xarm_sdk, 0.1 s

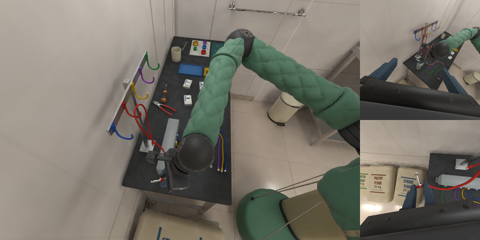R 814 -203 319, 43 0 -90, -1 -100 0, 18. L 796 22 605, 20 -83 -52, -97 -24 1, 110. Camera 794 -50 875, -11 -56 -82, -99 16 2
right.set_servo_cartesian([814.3, -202.6, 319.4, -179.9, -25.5, -0.4])
right.set_gripper_position(143)
left.set_servo_cartesian([796.0, 21.7, 604.9, 179.3, -58.8, -75.6])
left.set_gripper_position(850)

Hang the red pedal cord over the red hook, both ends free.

right.set_servo_cartesian([819.2, -229.7, 274.3, -179.7, -26.9, 1.8])
right.set_gripper_position(0)
left.set_servo_cartesian([795.9, 21.6, 604.8, 179.4, -58.8, -75.7])
